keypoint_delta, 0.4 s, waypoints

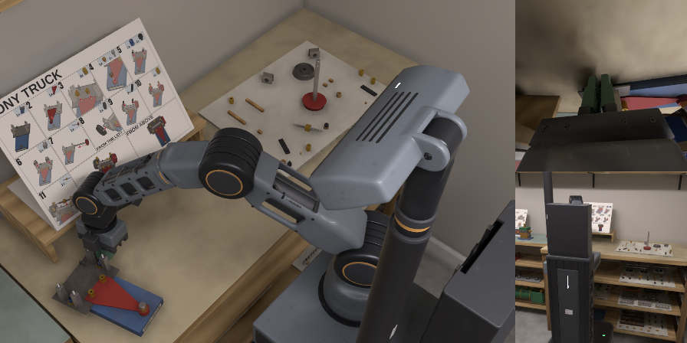R -339 1149 749, -6 99 -10, 90 0 -44, 6. Base. Camera 1186, 0 76 65, 100 0 0

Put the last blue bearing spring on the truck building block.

R500494495496500504504500500 B500500500
